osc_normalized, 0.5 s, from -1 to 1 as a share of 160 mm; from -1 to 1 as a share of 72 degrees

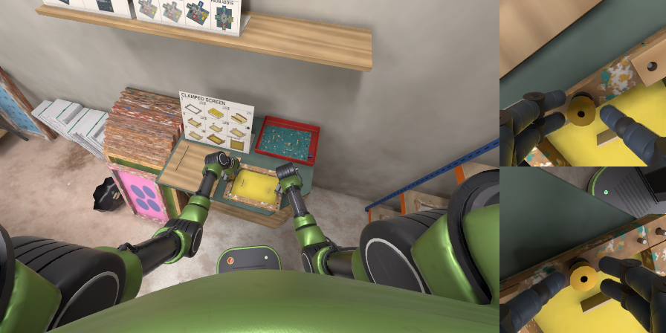R 446 -198 56, -16 12 -98, -78 59 20, 31, tips 0 -25 145, 12 23 147, -12 23 146. L 537 56 54, -5 5 -100, 50 -87 -7, 31, tips 0 25 146, 12 -24 147, -12 -23 147. Base. Head -5 62. Camera 98 -5 986, 47 -4 -88, -8 -100 0

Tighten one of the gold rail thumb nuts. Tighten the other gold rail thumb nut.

[0.007, 0.005, -0.026, -0.001, 0.002, 0.214, 0.51, 0.000, 0.000, 0.000, 0.000, 0.000, 0.000, 0.000, 0.000, 0.000, 0.009, 0.002, -0.004, -0.003, -0.002, 0.220, 0.50, 0.000, 0.000, 0.000, 0.000, 0.000, 0.000, 0.000, 0.000, 0.000, 0.000, 0.000, 0.000, 0.000, 0.000]
